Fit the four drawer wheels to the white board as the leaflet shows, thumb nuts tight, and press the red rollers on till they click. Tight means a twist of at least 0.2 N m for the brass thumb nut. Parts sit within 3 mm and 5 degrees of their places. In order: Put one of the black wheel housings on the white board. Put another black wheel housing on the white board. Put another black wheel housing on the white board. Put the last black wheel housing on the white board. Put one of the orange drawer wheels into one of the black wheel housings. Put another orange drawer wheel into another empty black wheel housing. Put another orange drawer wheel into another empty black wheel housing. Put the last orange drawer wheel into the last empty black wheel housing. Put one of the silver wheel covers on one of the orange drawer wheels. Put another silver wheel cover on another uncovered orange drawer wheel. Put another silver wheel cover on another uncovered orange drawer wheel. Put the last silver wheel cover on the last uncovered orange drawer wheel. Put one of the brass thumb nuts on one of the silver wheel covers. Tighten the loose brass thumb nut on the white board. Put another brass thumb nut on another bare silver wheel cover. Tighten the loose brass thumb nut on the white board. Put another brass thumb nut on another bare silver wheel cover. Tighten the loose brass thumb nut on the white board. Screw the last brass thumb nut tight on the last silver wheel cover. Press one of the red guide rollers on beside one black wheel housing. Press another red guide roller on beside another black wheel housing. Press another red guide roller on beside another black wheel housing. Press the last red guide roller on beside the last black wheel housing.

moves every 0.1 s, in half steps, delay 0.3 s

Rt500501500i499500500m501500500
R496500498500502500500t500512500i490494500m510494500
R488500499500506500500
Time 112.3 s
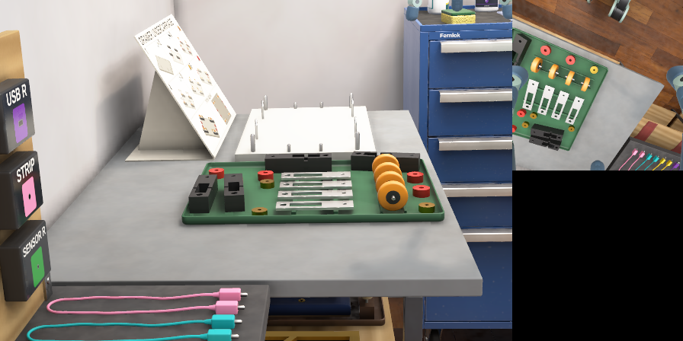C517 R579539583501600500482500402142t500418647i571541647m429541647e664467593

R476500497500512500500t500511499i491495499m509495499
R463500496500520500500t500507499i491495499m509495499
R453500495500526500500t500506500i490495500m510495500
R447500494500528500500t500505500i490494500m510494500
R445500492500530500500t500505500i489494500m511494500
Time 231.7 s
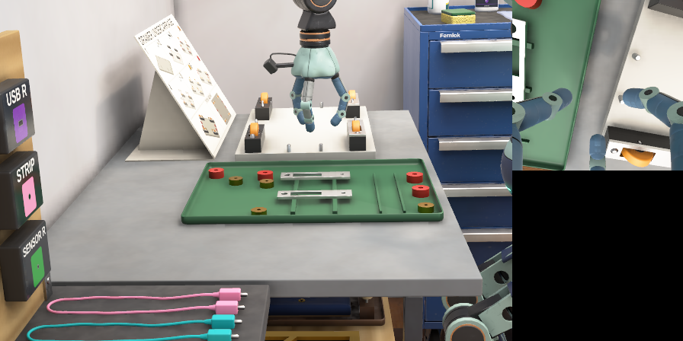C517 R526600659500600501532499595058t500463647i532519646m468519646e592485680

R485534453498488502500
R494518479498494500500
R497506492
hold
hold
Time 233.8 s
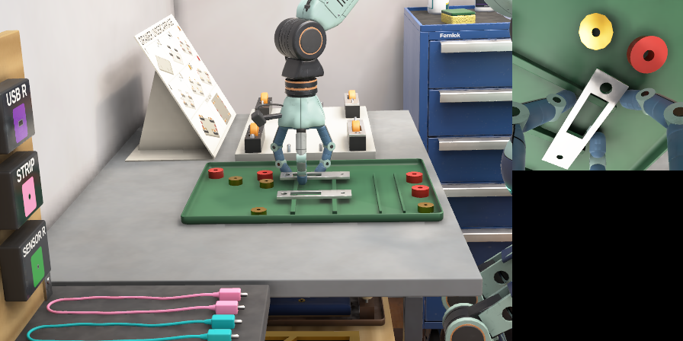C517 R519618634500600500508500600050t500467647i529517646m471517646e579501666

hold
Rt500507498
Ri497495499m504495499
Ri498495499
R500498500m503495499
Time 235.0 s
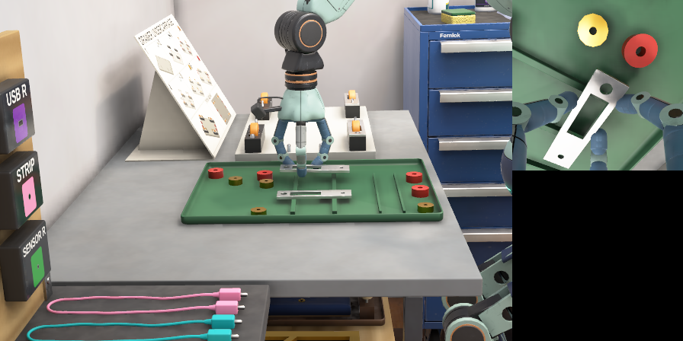C517 R518613635499600500510500600042t500469646i523515645m477515645e581498667

R487456622500544498500
R485470624500544500500
R485486624502544500500
R485496624502546500500
R485498624500546500500i500495500m501494499
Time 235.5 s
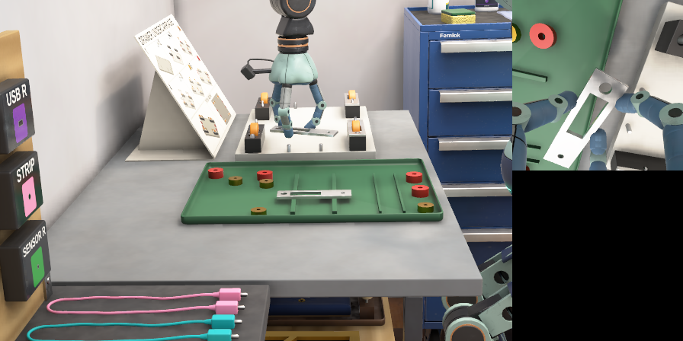C517 R515600661500600499540501592042t500469646i524514645m476514645e586490680

R485500626500544500500
R485500624502542500500
R485500624502542500500
R483500624502544500500
R485500624500542500500
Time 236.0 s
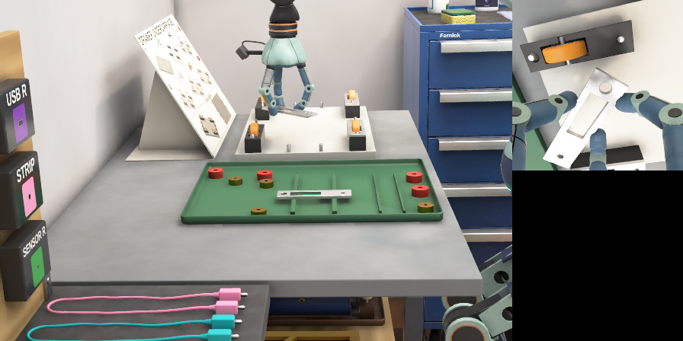C517 R511598695499600499574501567042t500469646i524514646m476514645e586490692

R485500626500542500500
R485500624502542500500
R485500622502540500500
R486500620502538500500
R486500618502536500500
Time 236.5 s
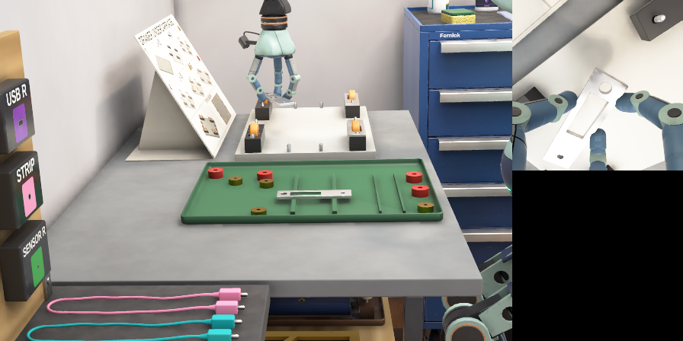C517 R507599729500600499595501532042t500469647i524514646m476514645e582497706

R488500596500528502500
R491502571500520502500
R494506541502512500500
R498512518502506500500
R499510506
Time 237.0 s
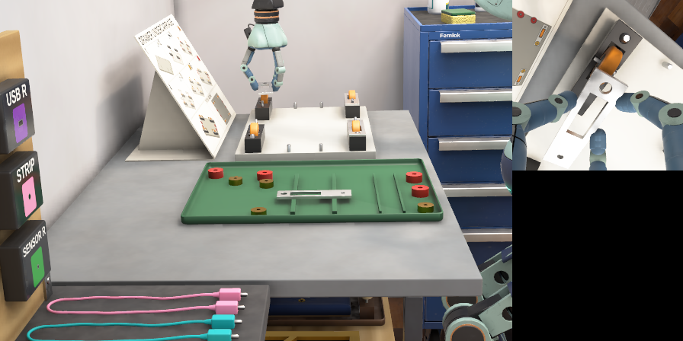C517 R504598758500600500600500501042t500469647i524514646m476514645e577509721

hold
hold
R500500498
hold
R500502504
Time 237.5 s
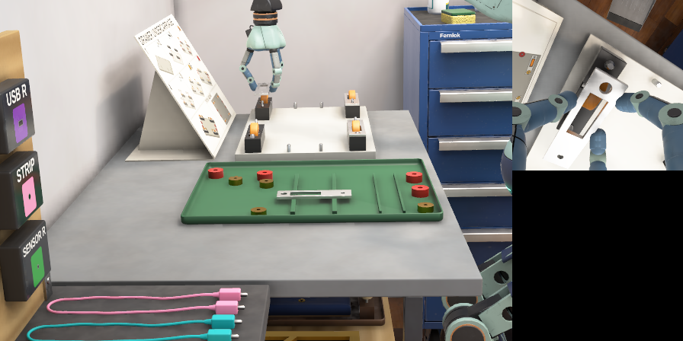C517 R503600766500600500600500493042t500469647i524514646m476514645e575513724

R501504510
R501504512
R501504510
R501506510
R499506510
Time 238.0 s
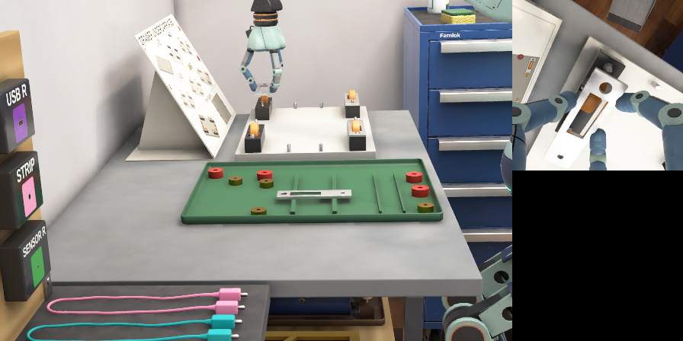C517 R503601767500600500600500493042t500469647i524514646m476514645e575514724

R499506508
R500508504
R500510500
R500512500
R500512500
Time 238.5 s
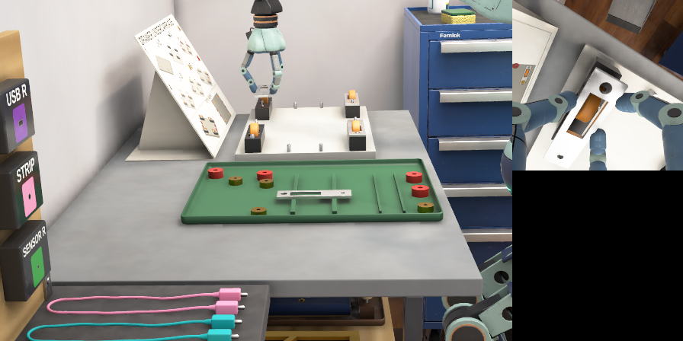C517 R503603769500600500600500493042t500469647i524514646m476514645e575516726

R500512500
R500510500
R500510500
R500512500
R500512500
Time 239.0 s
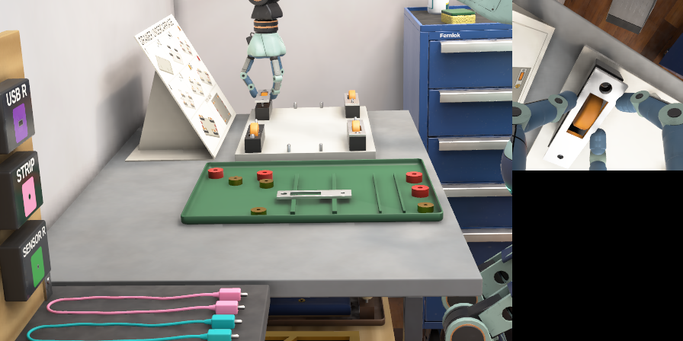C517 R503606769500600500600500493042t500469647i524514646m476514645e574517726

R500512500
R500508500
R500504500
Ri495497498m505497498
hold
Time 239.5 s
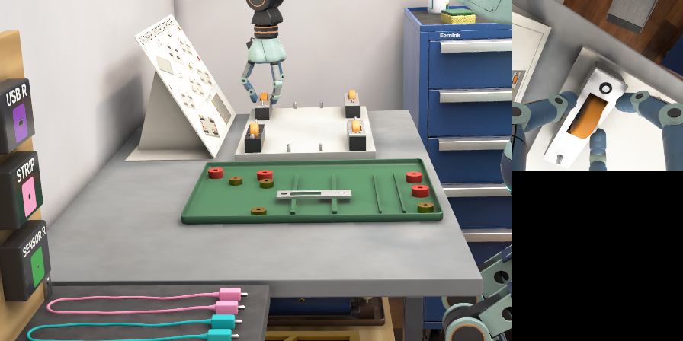C517 R503609769500600500600500493042t500469646i524514646m476514645e574518727

hold
Rt500504499i498497499m502497499
Rt500501500i501499500m499499500
Rt500498500i503500500m497500500
Rt500496500i505502501m495502501
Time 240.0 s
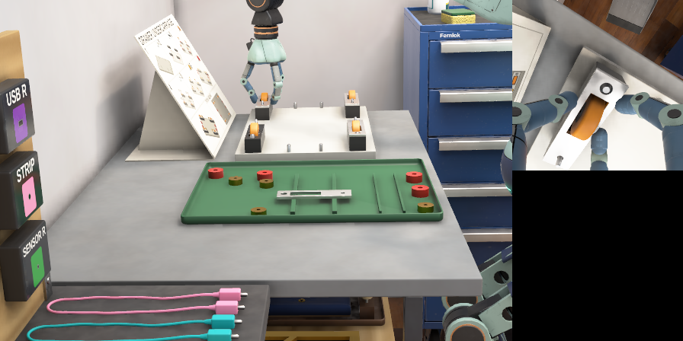C517 R503609769500600500600500493040t500469646i522515645m478515645e574518727

Rt500496500
hold
Rt500499500i503501500m497501500
Ri503501500m496501500
R499496494i503501500
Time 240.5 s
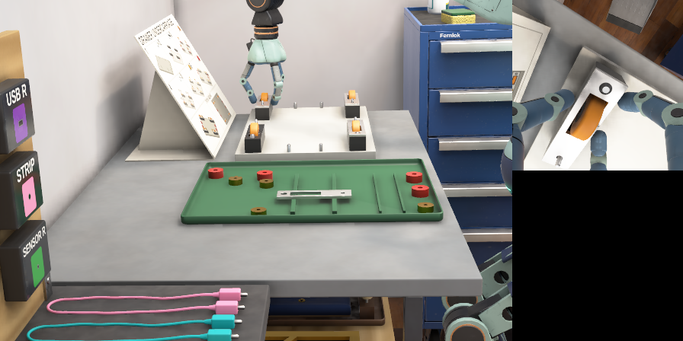C517 R503609769500600500600500493050t500464647i527517646m474517646e574518727

R502482478500496500500m497501501
R503468453500488500500t500499500i503501501m498501501
R506456425500482500500m498501501
R507454399500476500500
R510468382500470500500i501500500
R511486372500468500500
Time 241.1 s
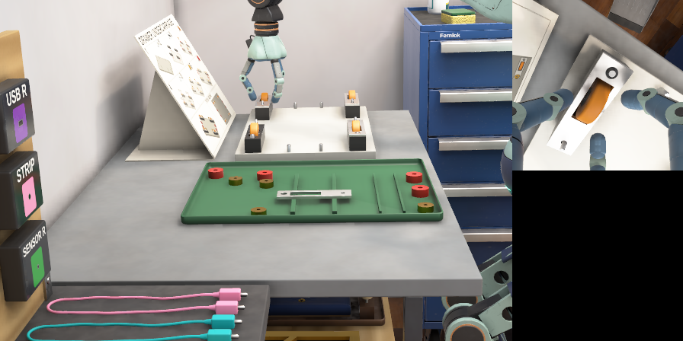C517 R504606764500600500600500497055t500464647i530518646m469518646e575514724

R511496372500466500500
R510498370498466498500
R511500372498466498500
R509500374500464500500
R510500370500462500500
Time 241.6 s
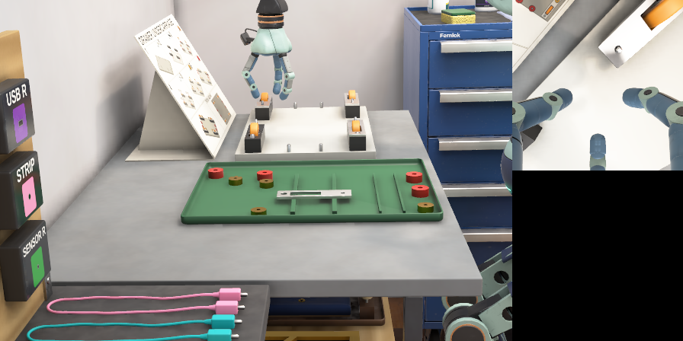C517 R506599733499600501597501525058t500463647i532518647m468519647e581498707

R510500370498464498500
R509500372498464498500
R509500372498462500500
R510500368500462500500
R513500372500464500500
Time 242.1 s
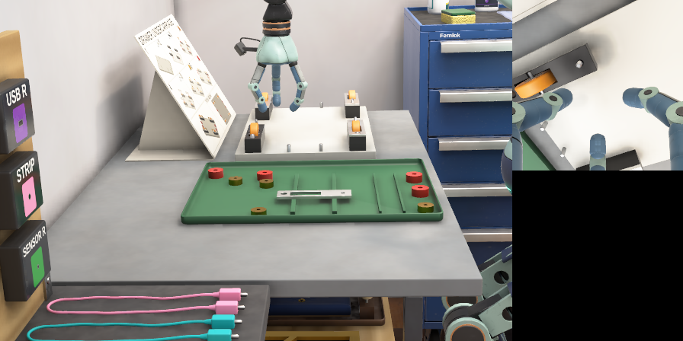C517 R509599698499600501583500556058t500463647i532518647m468519647e584492693

R511500374498462500500
R511500372498462498500
R510502370498462498500
R508504370500464500500
R511512372500464500500
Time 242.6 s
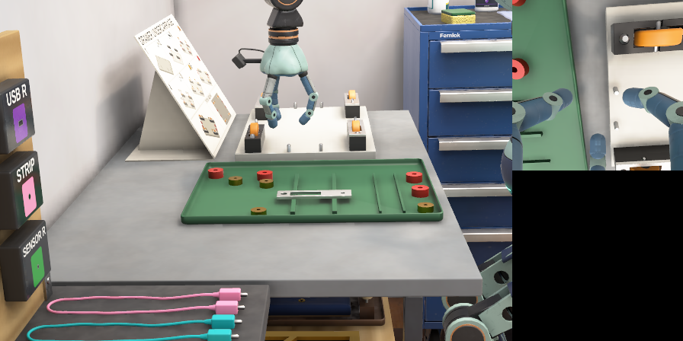C517 R512599663499600501558500581058t500463647i532518647m468519647e585491680

R511524372498466500500
R509538374498466500500
R510544384498470500500
R508546407498476500500
R505538435498484500500
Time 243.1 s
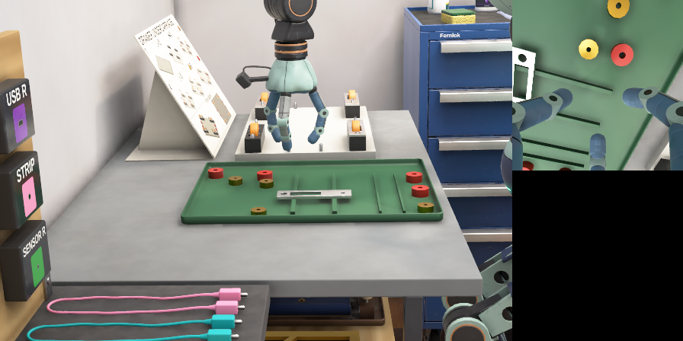C517 R514601628500600501527499596058t500463647i532518647m468519647e582498664

R502524466498490500500
R501510486
R500504496
hold
hold
